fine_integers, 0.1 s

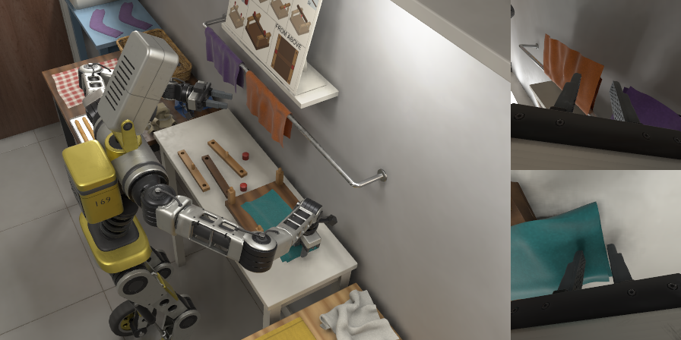R 453 -329 23, 0 12 -99, -1 -99 -12, 34. L 456 175 268, 70 -71 0, 71 70 0, 44. Base. Camera -246 -1232 1485, 36 61 -70, 87 -49 1
45324,-32947,2292,-30188,136,-27,3374,45601,17518,26816,6165,14867,-6176,4375,0,0,0

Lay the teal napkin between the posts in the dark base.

45328,-32937,2093,-30269,139,19,3374,45600,17513,26793,6161,14878,-6178,4375,-1,-1,-1
